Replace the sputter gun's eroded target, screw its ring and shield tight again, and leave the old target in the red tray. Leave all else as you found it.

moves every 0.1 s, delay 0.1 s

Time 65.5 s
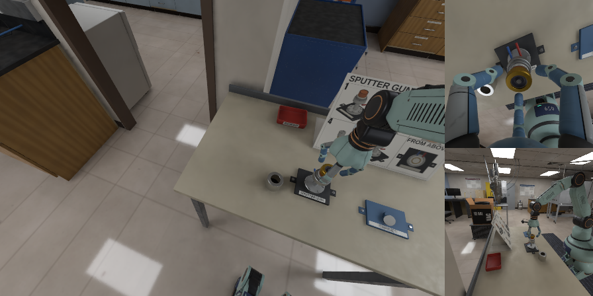C555 R583624317500600500529500404061t500462647i534519647m466519647e560514248

hold
Rt500508497i490494496m510494496
Rt500520491i476486487m524486487
Rt500531483i463479474m537479474
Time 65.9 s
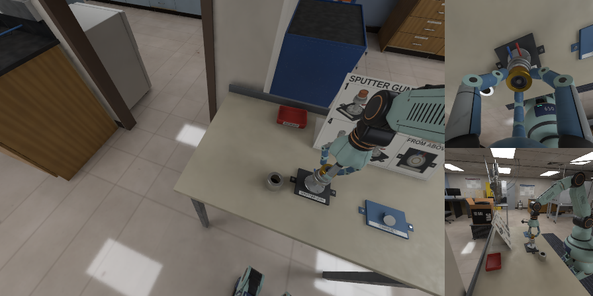C555 R583624317500600500529500404041t500472646i525514646m475514646e560514248

Rt500533481i461477471m539477471
hold
R500499500500497499500
R500499500500492499500
R500499499500486500500
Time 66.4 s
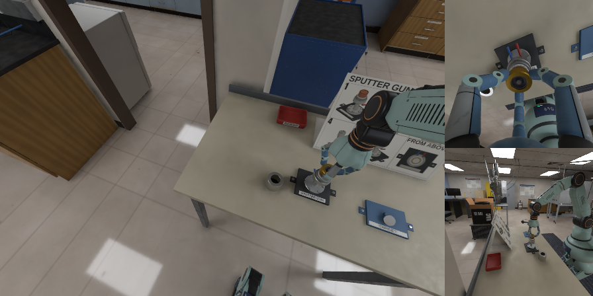C555 R583625317500600500531500405038t500473645i523514645m476514645e560514248

R500499499500480500500
R499499499500466500500i465475472m540480471
R499499499500450500500
R499499499500443500500
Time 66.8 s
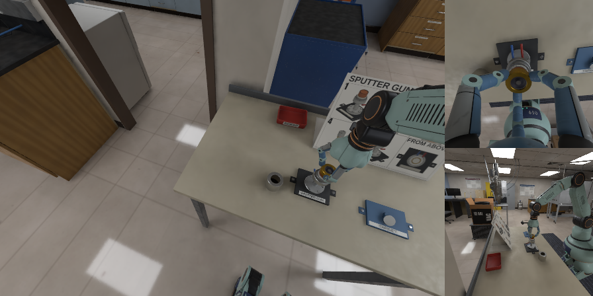C555 R583625317500600500560500420038t500473645i521516645m474512645e560514248

R499499499500442500500
R500499499500443500500
R500499499500442500500
R500499499501441500500
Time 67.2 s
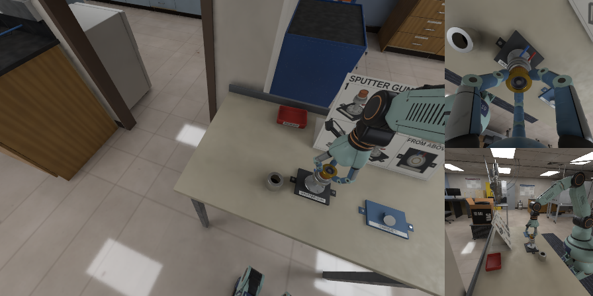C555 R583624317500600500600500494038t500473645i523514645m476514645e560514248

R500499499501443500500
R500499500500443500500
R500499500500442499500
R500499500500443500500
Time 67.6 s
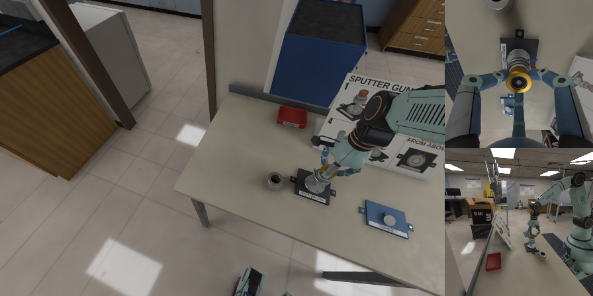C555 R583624317500600500568500573038t500473645i523514645m476514645e560514248

R500499500500442500500
R501499500500442500500
R500499500501442500500
R500499500501442500500
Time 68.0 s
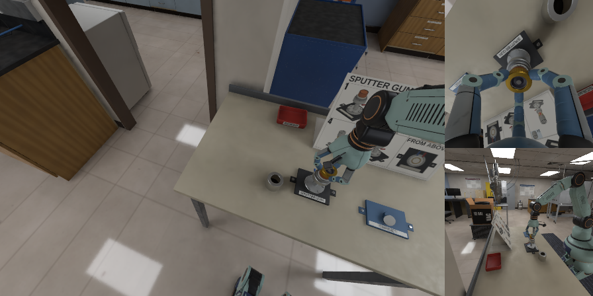C555 R583624317500600500477500597038t500473645i523514645m476514645e560514248

R500499500500442500500
R500499501500442500500
R500499501500442500500
R500499500500442500500
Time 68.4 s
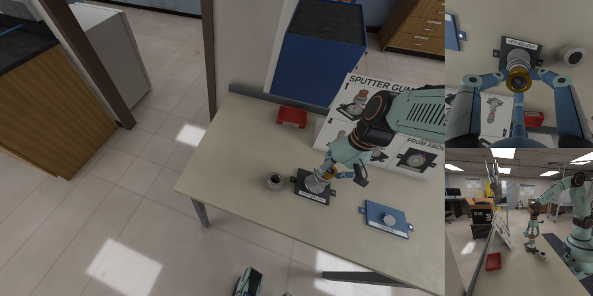C555 R583624317500600500416500554038t500473645i523513645m476514645e560514248

R500499500500442500500
R500499500501442500500
R499499500501444500500i464476472m538477471
R499499500500463500500
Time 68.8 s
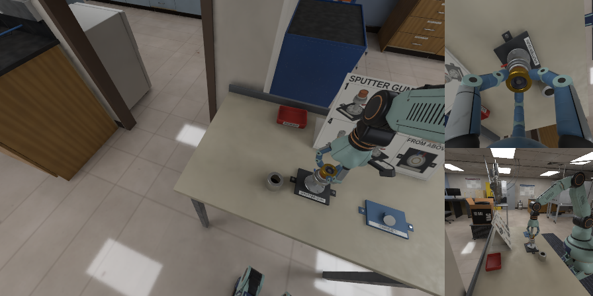C555 R583624317500600500409500460038t500473645i523513645m476514645e560514248

R499499500500485500500
hold
hold
R500499500500502500500t500528485i468479477m534480477
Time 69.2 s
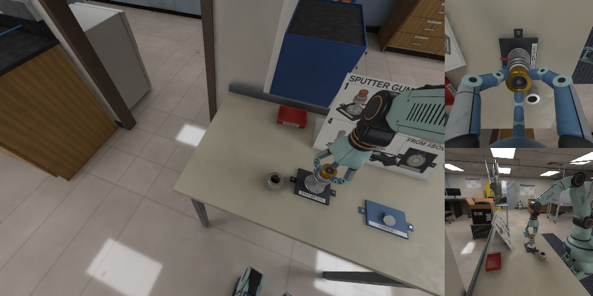C555 R583624317500600500421500439038t500473645i523513645m476514645e560514248

R500499500500503500500t500513495i485490493m516490493
R499499500500508500500t500499500i500500501m499500500
R500499500500517500500t500497500i502501500m498501500
R500499500500534500500t500496500i503502500m496502500
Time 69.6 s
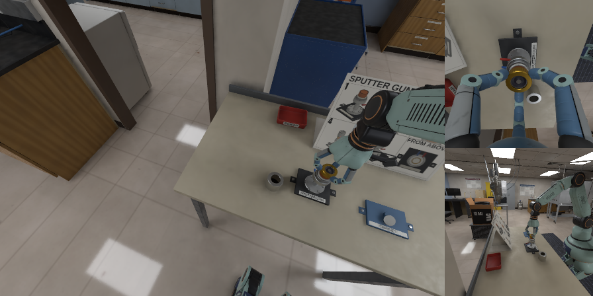C555 R583624317500600500415500447042t500471646i525513646m475515646e560514248

R500500500500550500500i502502499
R500500500500557500500
R500500500500559501500t500498500i502502500m498501500
R500500500500559501500t500498501i503502501m498501501
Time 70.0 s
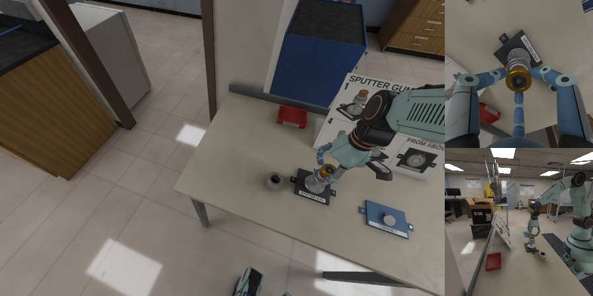C555 R583624317500600500400500508048t500468646i527515646m472516646e560514247

R500500500499559500500t500498501m498501501
R500500500499559500500
R500500500500559500500t500499500i501501500
R500500500500559500500
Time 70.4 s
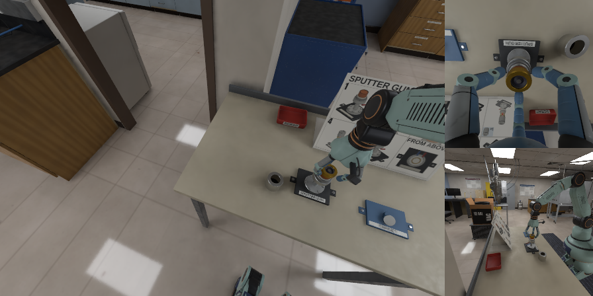C555 R583624317500600500454500589053t500465647i530517647m470517647e560514248

R500500500500558501500
R500501500500559501500
R500500500500559500500
R500500500500559500500
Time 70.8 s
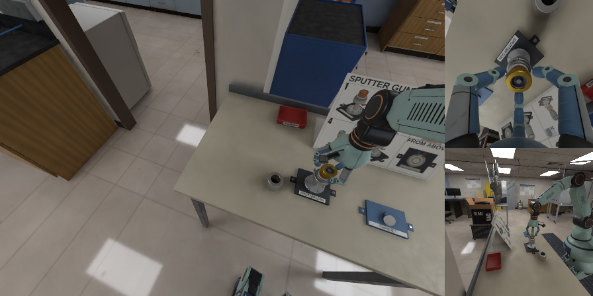C555 R583624317500600500529500596054t500465646i531518646m470517647e560514248

R500500500500559500500
R500500500500558500500
R500500500500559500500
R500500500500559500500
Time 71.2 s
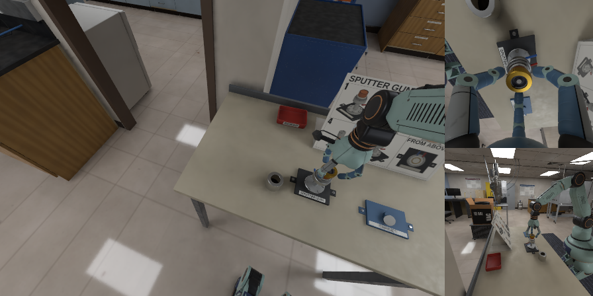C555 R583624317500600500597500526054t500465646i531518646m470517647e560514248

R500500500500559500500
R500500500500558500500
R500500500500558500500
R500500500500559500500
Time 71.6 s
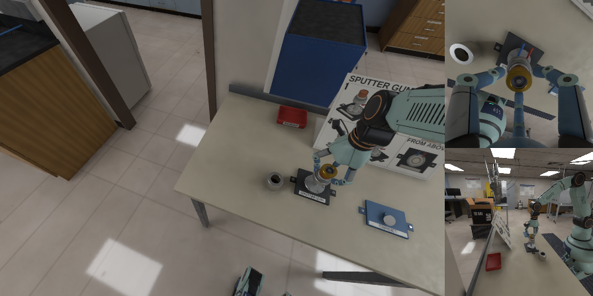C555 R583624317500600500587500451054t500465646i531518646m470517647e560514248

R500500500500555500500
R500500500500534500500
R500500500500512500500
hold
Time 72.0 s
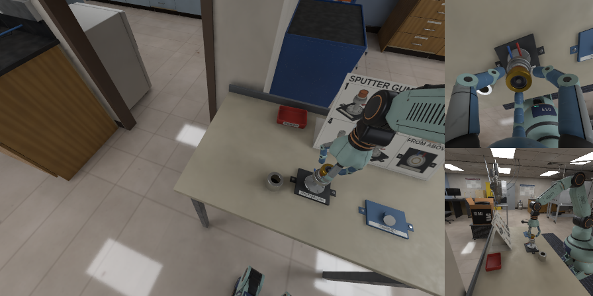C555 R583624317500600500531500405054t500465646i531518646m470517647e560514248

Rm499500500
Rt500505500i496498500m504497500
R500500500500499500500
Rt500505500i496498500m505498500
